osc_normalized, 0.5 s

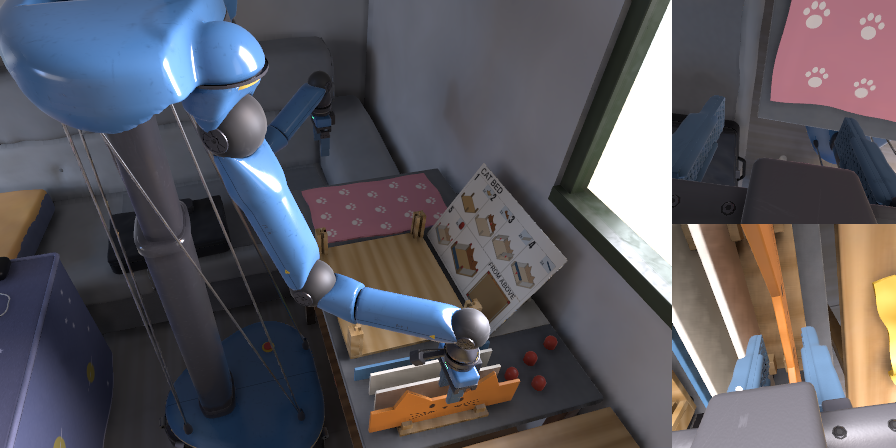R 442 -485 125, 0 0 -100, -3 -100 0, 30. L 378 426 202, 0 0 -100, 0 -100 0, 94. Base. Camera 68 -931 1082, 19 72 -67, 97 -26 0

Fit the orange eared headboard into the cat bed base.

[0.000, 0.001, -0.245, -0.003, -0.013, 0.000, 0.37, 0.000, 0.000, 0.000, 0.000, 0.000, 0.000, -1.00, 0.000, 0.000, 0.000]
